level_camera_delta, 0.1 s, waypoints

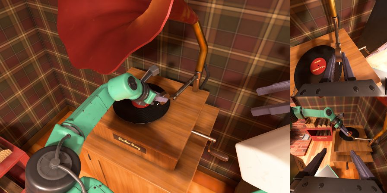R 268 362 348, -71 62 33, 51 12 85, 80. L 50 546 549, 52 69 50, 67 3 -74, 19. Camera 1531, -1 70 71, 100 2 0

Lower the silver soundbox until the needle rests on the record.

R499500499500500500500 L488530490494500508498
